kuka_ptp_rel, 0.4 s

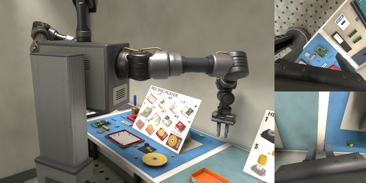R joints 95 64 -123 87 -60 3 123, 469 -548 82, 2 0 -100, 16 99 0, 26. L joints 121 49 -125 129 -70 9 80, 419 333 242, 0 0 -100, 100 9 0, 110. Torso joints 798. Base. Camera -797 -669 622, 87 43 -25, 44 -90 1

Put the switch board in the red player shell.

R: PTP_REL {A1 -2.19, A2 -1.74, A3 0.84, A4 -2.87, A5 1.41, A6 0.41, A7 2.43}
L: PTP_REL {A1 0.15, A2 0.02, A3 0.03, A4 0.06, A5 -0.07, A6 0.14, A7 0.04}
SET_torso({t1 -1.0})
